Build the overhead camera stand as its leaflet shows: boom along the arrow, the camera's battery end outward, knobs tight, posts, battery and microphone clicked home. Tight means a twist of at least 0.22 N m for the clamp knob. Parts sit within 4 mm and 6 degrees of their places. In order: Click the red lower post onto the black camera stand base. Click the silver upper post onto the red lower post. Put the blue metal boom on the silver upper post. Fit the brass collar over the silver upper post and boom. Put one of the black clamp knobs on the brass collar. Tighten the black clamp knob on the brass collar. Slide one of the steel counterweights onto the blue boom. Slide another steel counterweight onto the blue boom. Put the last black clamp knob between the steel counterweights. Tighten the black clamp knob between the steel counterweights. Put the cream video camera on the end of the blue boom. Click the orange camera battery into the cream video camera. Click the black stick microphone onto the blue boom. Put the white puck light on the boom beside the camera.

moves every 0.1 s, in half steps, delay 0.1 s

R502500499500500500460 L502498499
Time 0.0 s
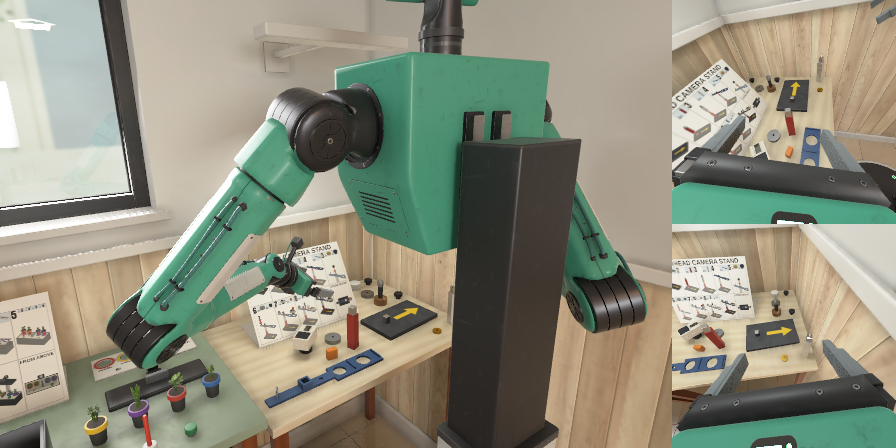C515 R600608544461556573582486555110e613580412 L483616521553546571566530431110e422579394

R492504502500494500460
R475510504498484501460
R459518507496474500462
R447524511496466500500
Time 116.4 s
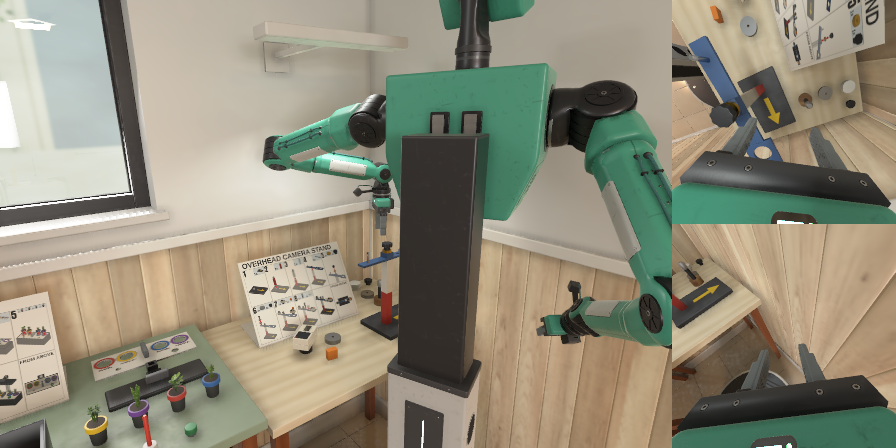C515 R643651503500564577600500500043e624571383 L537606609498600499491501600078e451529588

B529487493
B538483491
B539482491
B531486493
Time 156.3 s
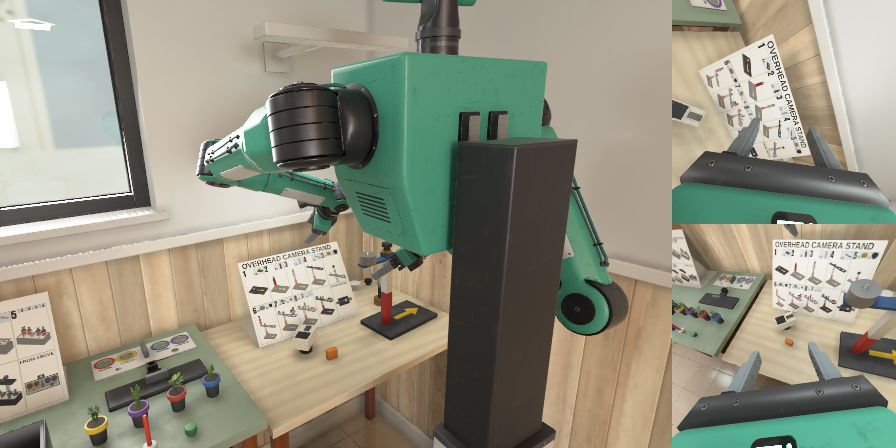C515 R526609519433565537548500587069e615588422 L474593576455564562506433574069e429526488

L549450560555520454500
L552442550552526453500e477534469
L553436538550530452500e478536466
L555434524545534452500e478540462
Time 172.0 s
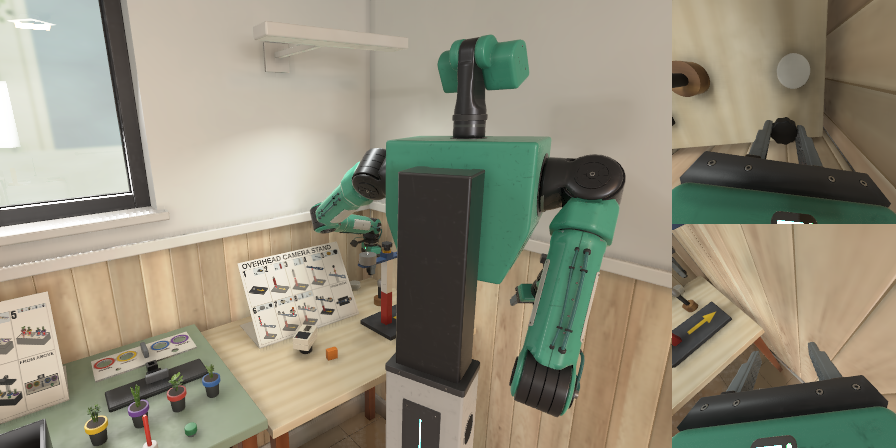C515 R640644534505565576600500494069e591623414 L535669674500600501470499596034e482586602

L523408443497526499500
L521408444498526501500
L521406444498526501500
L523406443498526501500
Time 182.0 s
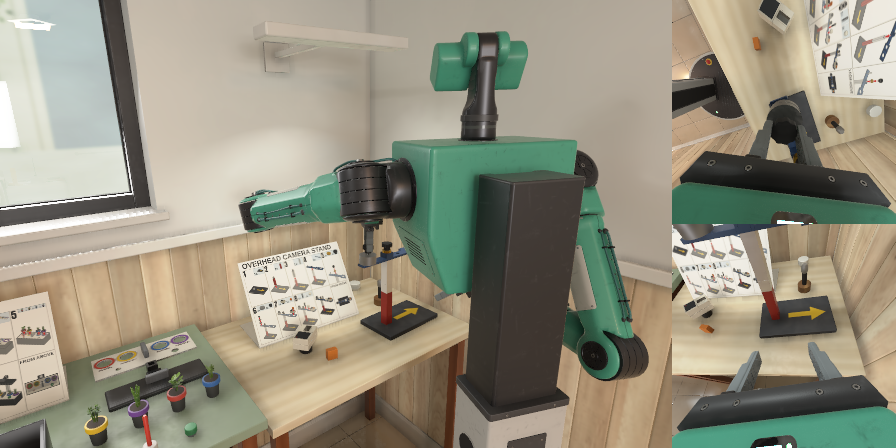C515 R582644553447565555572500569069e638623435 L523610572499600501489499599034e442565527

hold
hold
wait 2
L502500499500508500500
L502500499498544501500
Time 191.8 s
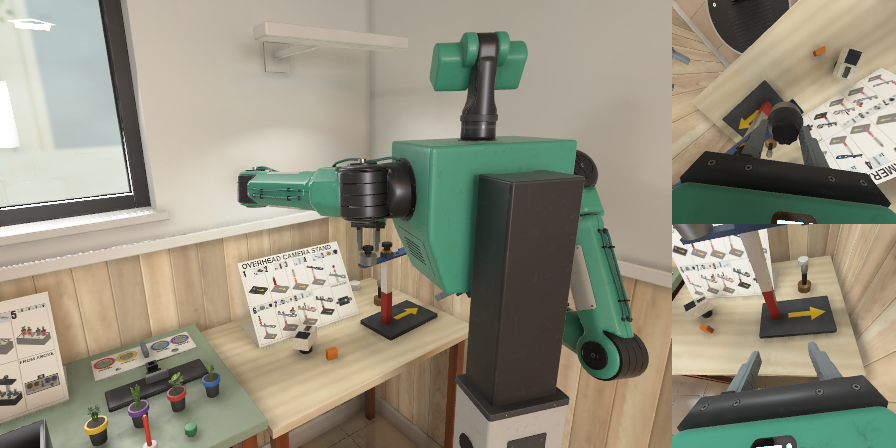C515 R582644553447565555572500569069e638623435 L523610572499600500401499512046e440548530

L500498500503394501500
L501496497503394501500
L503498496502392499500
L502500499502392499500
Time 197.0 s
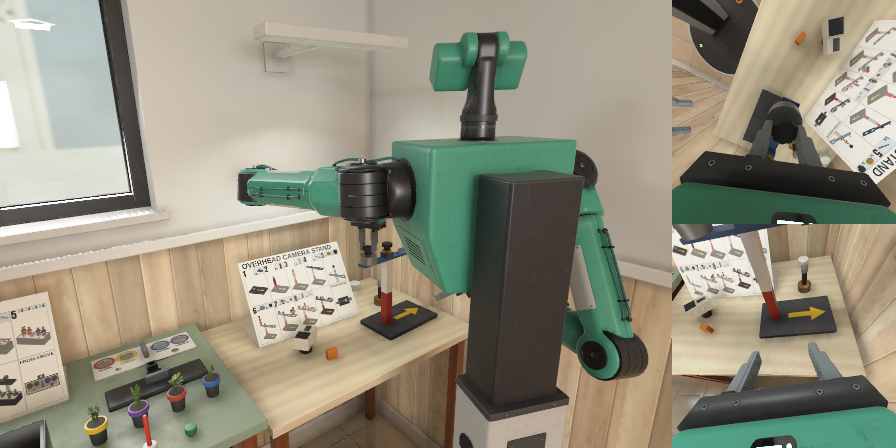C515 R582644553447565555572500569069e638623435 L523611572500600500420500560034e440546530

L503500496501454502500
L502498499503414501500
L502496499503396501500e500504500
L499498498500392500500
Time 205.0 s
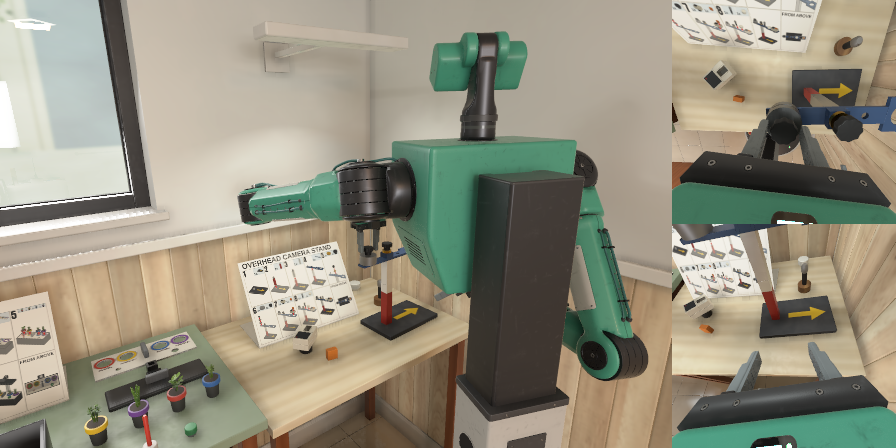C515 R582644553447565555572500569069e638623435 L523611572499600500579501562046e441561528

L502500499502392499500
L501500497500408500460
L501498497501482502460
L504498498500562500462e501482506
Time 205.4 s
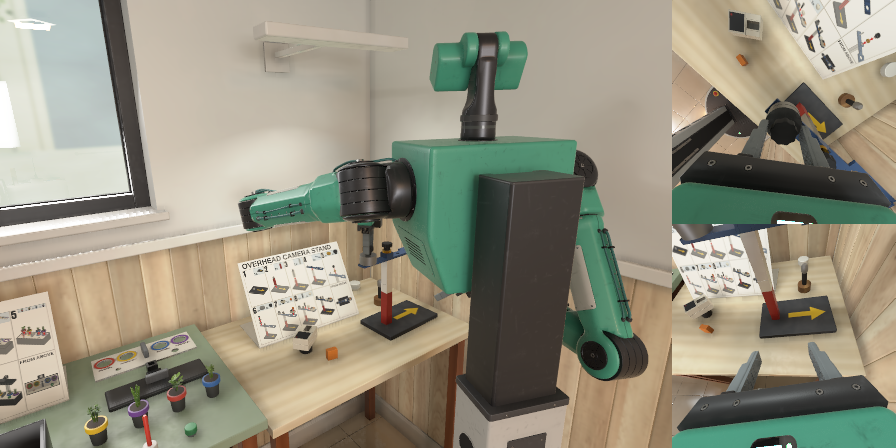C515 R582644553447565555572500569069e638623435 L523611572500600500524500597038e442564527

L504498498500600500500
L502498499500608500500
L502498499498608501500
L504498498498608501500
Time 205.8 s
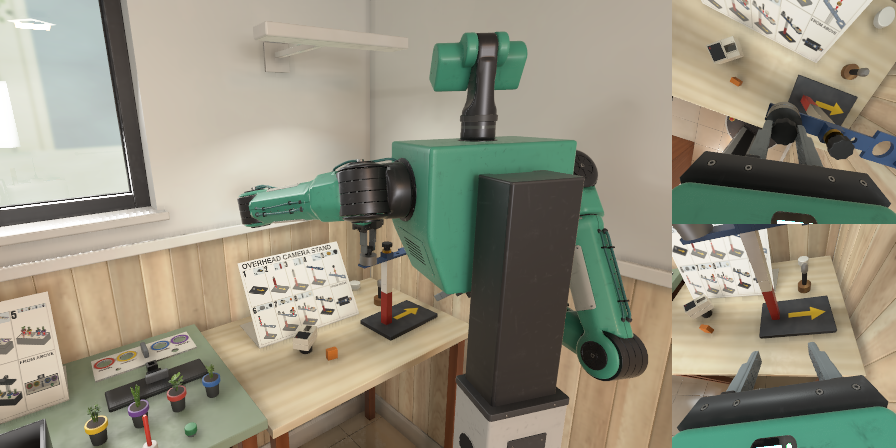C515 R582644553447565555572500569069e638623435 L523611572500600500581500558034e441560528

L503498496498608501500
L501498497498608501500
L501498497498608501500
L502498499499608503500e501480506
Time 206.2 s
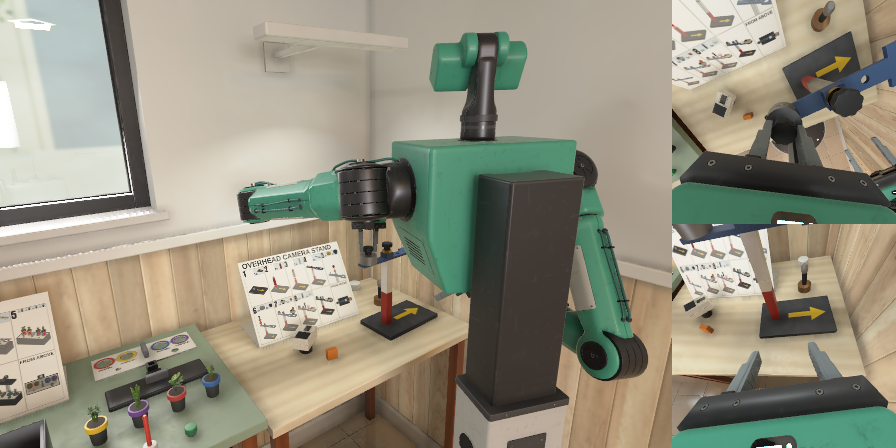C515 R582644553447565555572500569069e638623435 L523611572500600501600500492034e440558528

L502498499499606503500
L502498499499606503500
L502498499498608501500
L502498499498608501500
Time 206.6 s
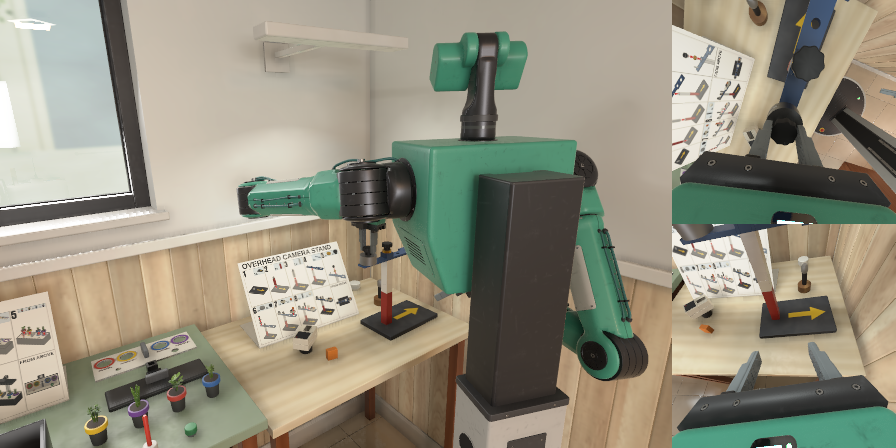C515 R582644553447565555572500569069e638623435 L523611572500600500563500423034e440555529

L503498496500608500500
L503498496498608501500e500480504
L502498499498608501500
L502498499498606501500
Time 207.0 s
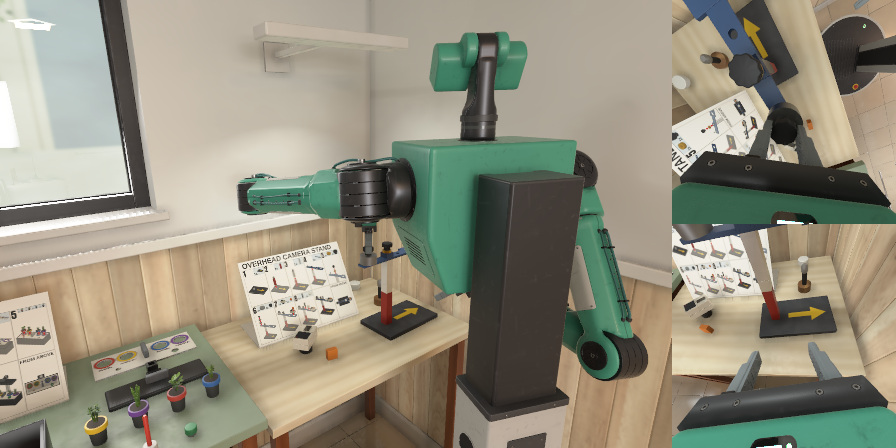C515 R582644553447565555572500569069e638623435 L523611572500600501477500403034e440551529

L504498498498606501500
L504498498498608501500
L501498497498608501500
L501498497499608503500
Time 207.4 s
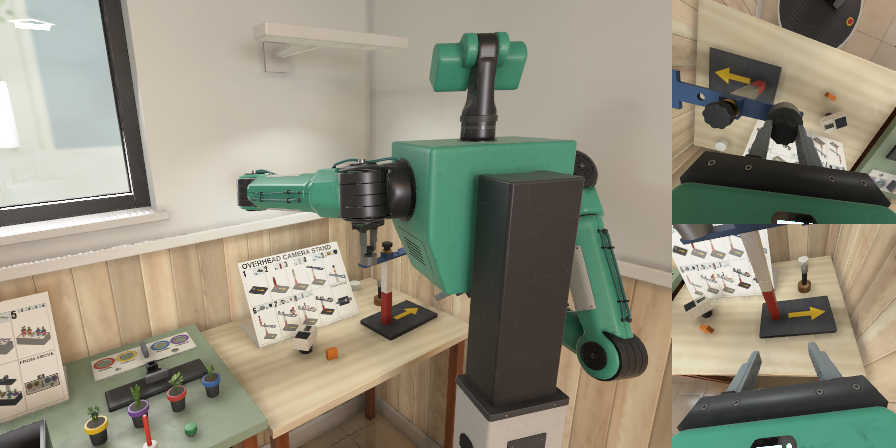C515 R582644553447565555572500569069e638623435 L523611572500600501420500440034e440550529

L504498498499608503500
L502498499499606503500e505486506
L502498499499608503500
L502498499499600503500
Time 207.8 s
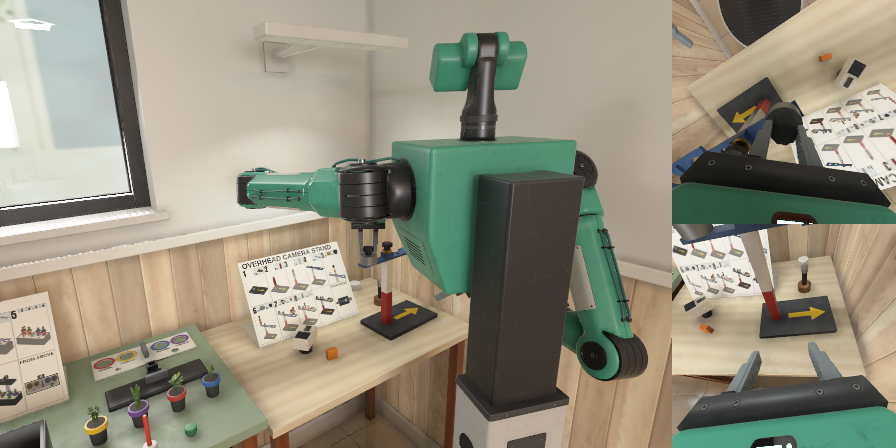C515 R582644553447565555572500569069e638623435 L523611572501600501403500526034e440547530

L504498498499562503500
L504498498499524503500
hold
L504498498501500502500
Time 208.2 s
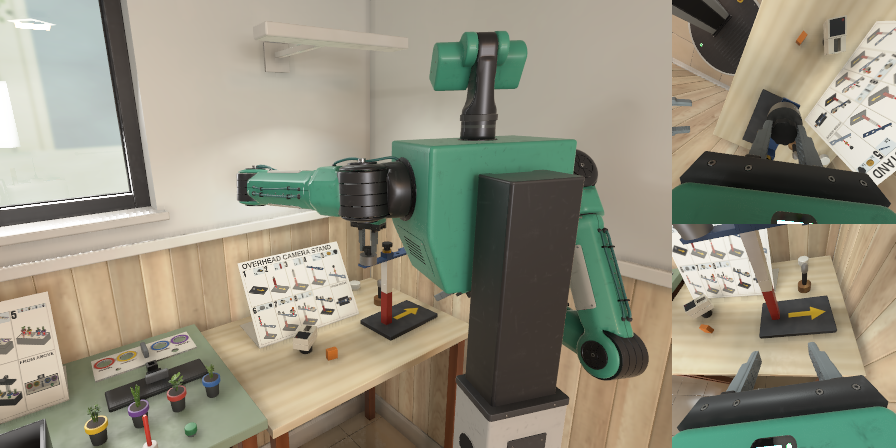C515 R582644553447565555572500569069e638623435 L523611572500600500420500560034e440546530

hold
hold
L502498499501456502512
L502498499503410501500
L504500498503392501500e500506500
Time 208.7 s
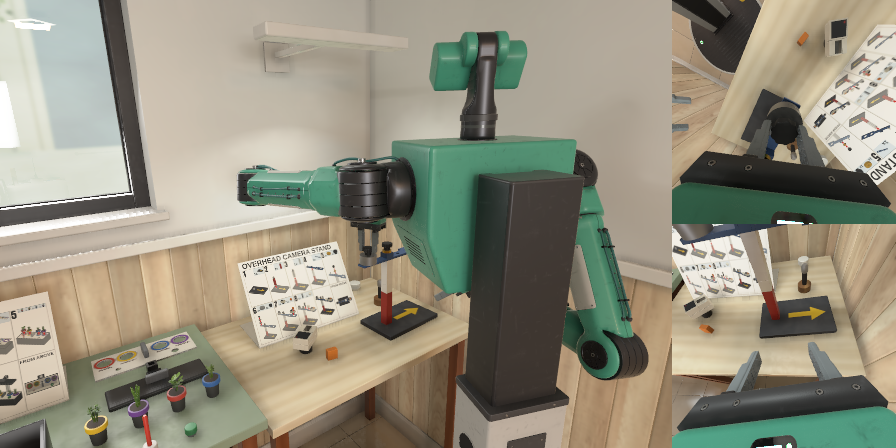C515 R582644553447565555572500569069e638623435 L523611572500600500409500541046e440547530

L501498497501392502500
L501498497500394500500
L502498499502392499500
L501498497503392501500
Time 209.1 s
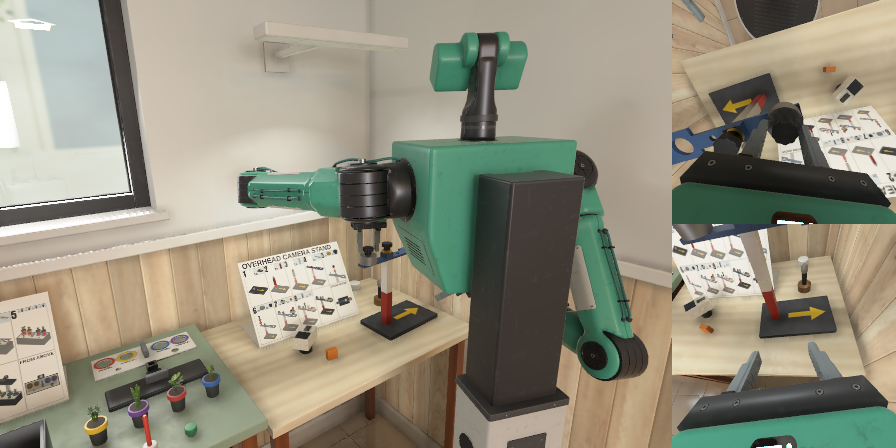C515 R582644553447565555572500569069e638623435 L523611572500600500407500463046e440549530

L501498497500392500500
L502500499500392500500e500506500
L502500499502394499500
L502498499503394501500
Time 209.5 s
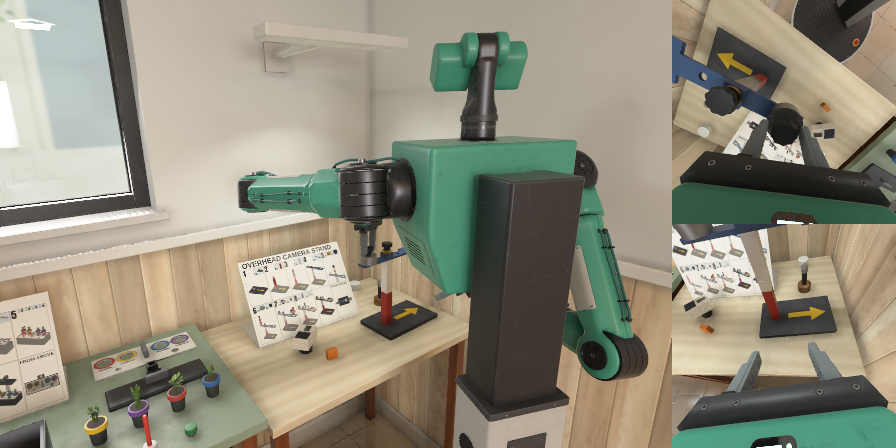C515 R582644553447565555572500569069e638623435 L523612572499600500454499411046e440551530

L501498497500392500500
L501498497502392499500
L501498497503392501500
L501498497503394501500
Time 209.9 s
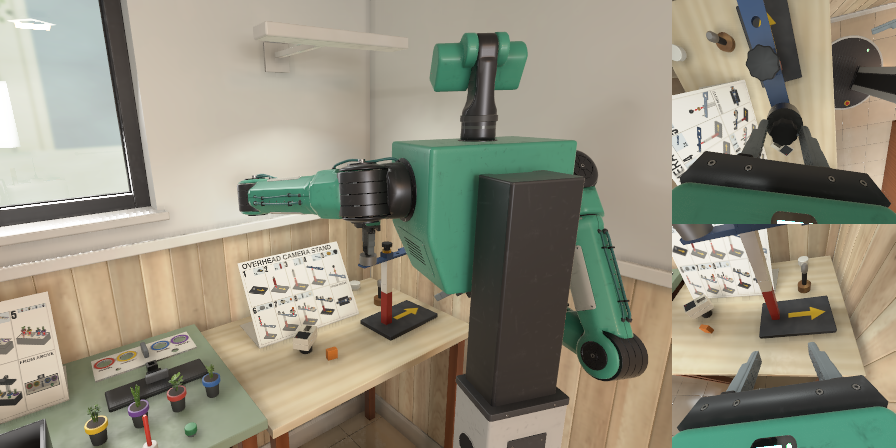C515 R582644553447565555572500569069e638623435 L523612572499600500532500405046e440554529

L502500499500394500500e502512499
L502498499502392499500
L504498498502392499500
L503500496500392500500
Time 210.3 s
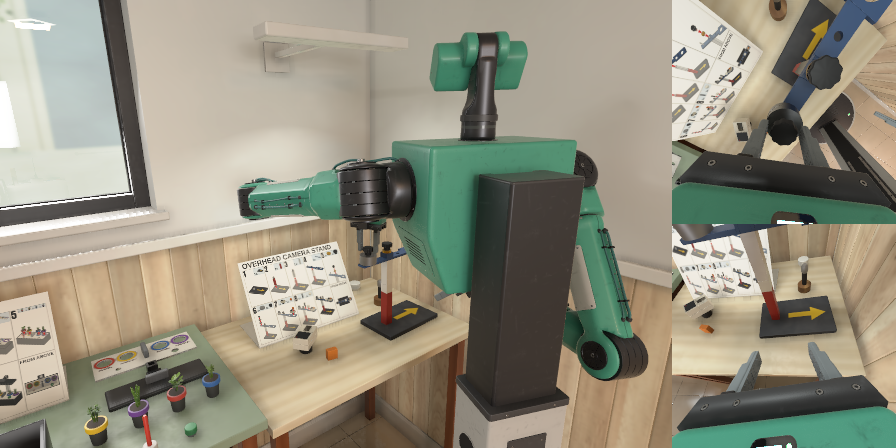C515 R582644553447565555572500569069e638623435 L523611572499600500591501458046e441556529

L501498497500392500500
L502498499503394501500e502510499
L501500497503394501500
L501498497500392500500
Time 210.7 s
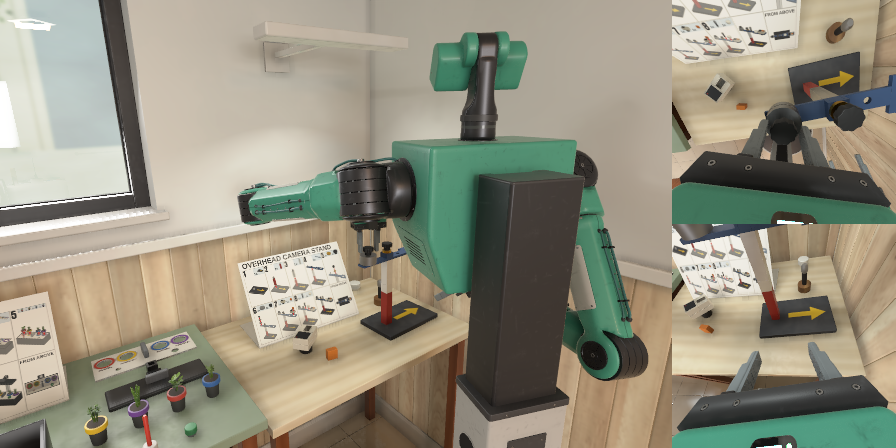C515 R582644553447565555572500569069e638623435 L523612572499600501589500545046e441560528

L501498497500392500500
L502498499500392500500
L502498499503408501460e502510499
L502498499501482502460
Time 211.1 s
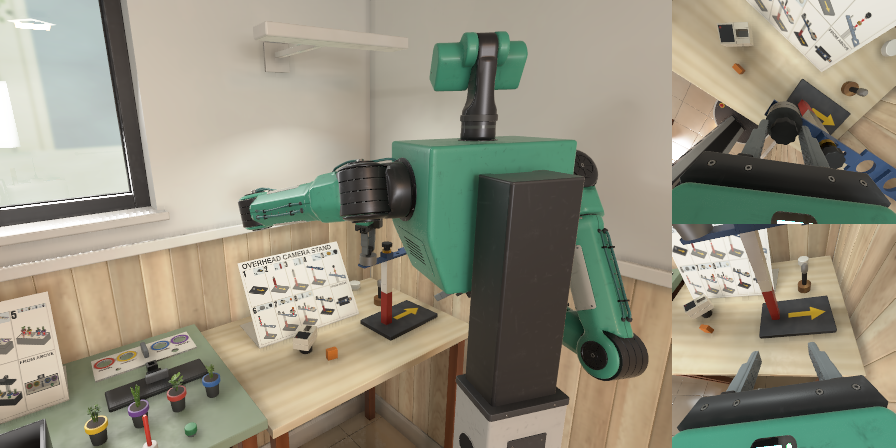C515 R582644553447565555572500569069e638623435 L523611572500600500538500592046e442564527

L501498497500562500464
L501498497498600501500
L502498499498604501500
L504498498498580501500
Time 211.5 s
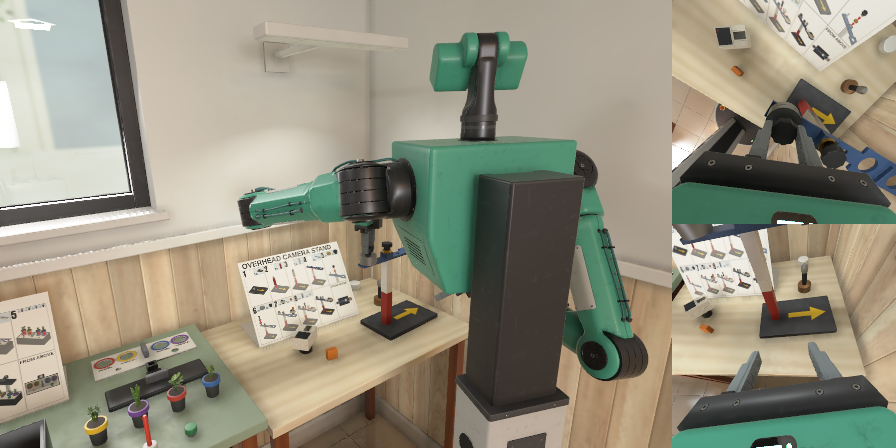C515 R582644553447565555572500569069e638623435 L523611572499600501566500575034e441561528

L502498499500462500500
hold
hold
hold
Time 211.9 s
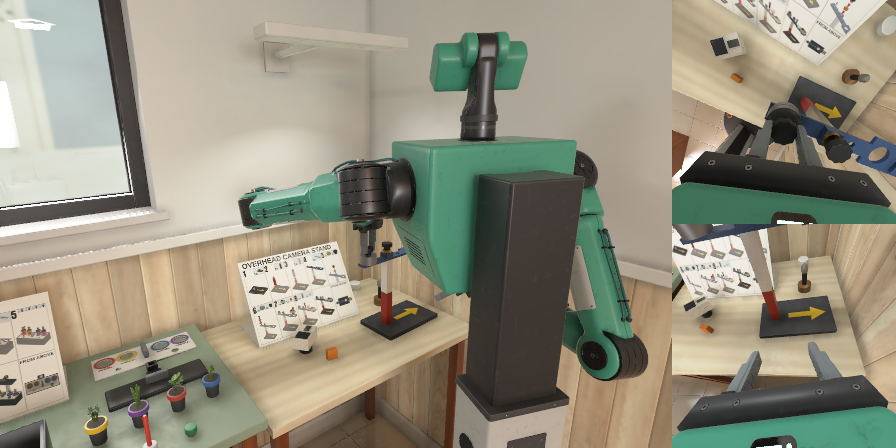C515 R582644553447565555572500569069e638623435 L523611572499600500561500579034e441562528

hold
L502498499502518499500
L502498499502540499500
L504498498500552500500
